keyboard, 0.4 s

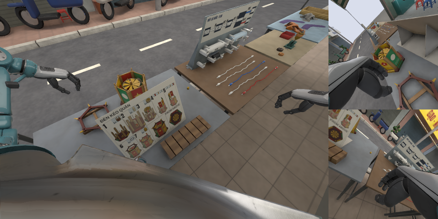R 540 410 282, 1 100 3, -36 -2 93, 21, tips 15 29 124, 24 65 125, 6 65 125. L -454 394 383, 0 100 0, -78 0 -63, 28, tips 15 -25 124, 24 -68 125, 7 -68 125. Base. Head 15 56. Camera 648, 0 83 56, 100 0 0

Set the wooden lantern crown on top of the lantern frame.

L> a26 f76 s30
